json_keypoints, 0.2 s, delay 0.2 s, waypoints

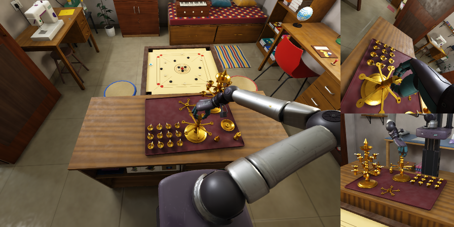R 487 -77 986, 0 0 -100, 32 95 0, 21, tips 17 29 124, 24 65 125, 6 64 125, -10 43 56, -22 42 51. Base. Head -6 54. Camera 14 145 1712, 58 -6 -81, -10 -100 0
{"arm": {"points": [487.3, -77.1, 1106.3, 480.7, -96.1, 986.2, 493.5, -57.6, 986.3], "thumb": [16.5, 29.1, 123.9], "index": [24.1, 64.8, 125.2], "middle": [6.3, 64.4, 125.1], "ring": [-10.0, 43.2, 55.5], "little": [-21.9, 41.6, 50.7]}, "base": [0.0, 0.0, 0.000], "head": [-0.099, 0.951]}

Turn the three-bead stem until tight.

{"arm": {"points": [487.5, -76.7, 1106.3, 479.5, -98.0, 986.3, 494.8, -54.8, 986.3], "thumb": [16.5, 25.6, 123.9], "index": [24.7, 68.4, 125.2], "middle": [6.2, 67.9, 125.0], "ring": [-10.2, 43.5, 55.3], "little": [-21.5, 41.6, 50.7]}, "base": [-0.3, -0.1, 0.000], "head": [-0.095, 0.939]}
